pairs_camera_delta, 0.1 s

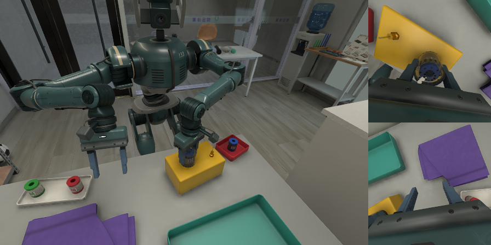R -206 136 485, 6 98 20, -97 10 -20, 64. L 15 126 649, -4 80 60, -69 41 -60, 58. Base. Camera 615, 4 -80 -60

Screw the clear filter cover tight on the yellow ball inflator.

R: position x=+0 y=+0 z=+0 | L: position x=+0 y=+0 z=+0 rotation rx=-0.2 ry=+6.6 rz=+3.7 grip=-11 | base forward=+0 left=+0 turn_left=+0.0
